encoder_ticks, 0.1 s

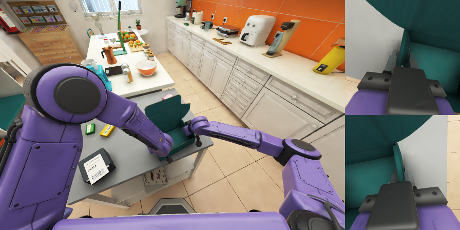R joints 65 45 95 110 -113 -72 64, 535 -96 885, 47 22 -85, 46 -89 3, 14. L joints 134 -12 33 119 -79 -51 159, 433 93 895, 44 29 -85, 51 -86 -3, 31. Torso joints 784. Base. Head -2 49. Camera 125 -3 1497, 66 -2 -75, -3 -100 0
2792,2563,3126,3302,760,1231,2778,14,3568,1909,2426,3403,1151,1468,3858,31,784,0,0,2048,2031,2603

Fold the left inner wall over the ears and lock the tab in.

2784,2561,3121,3295,732,1240,2783,9,3560,1908,2422,3397,1156,1462,3855,10,783,0,0,2048,2030,2603
